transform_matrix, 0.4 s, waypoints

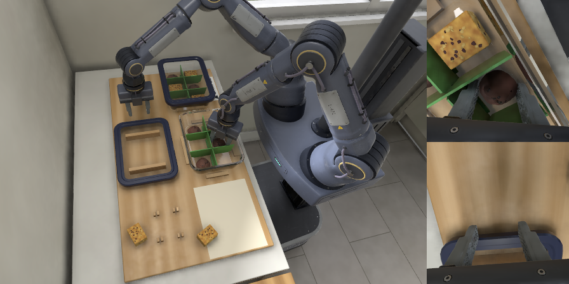R 578 -283 68, 0 0 -100, -99 10 0, 52. L 332 -92 32, 7 -1 -100, -72 69 -5, 48. Base. Camera 639 430 877, -27 -51 -81, -93 35 10
right matrix: -0.101 -0.995 -0.004 0.578 -0.995 0.101 0.000 -0.283 0.000 0.004 -1.000 0.068; gripper: 0.052
left matrix: -0.692 -0.719 0.067 0.332 -0.721 0.693 -0.009 -0.092 -0.040 -0.055 -0.998 0.032; gripper: 0.048
base: 0.000 0.000 0.000

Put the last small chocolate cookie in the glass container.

left matrix: -0.692 -0.719 0.068 0.332 -0.721 0.693 -0.010 -0.092 -0.040 -0.056 -0.998 0.031; gripper: 0.051
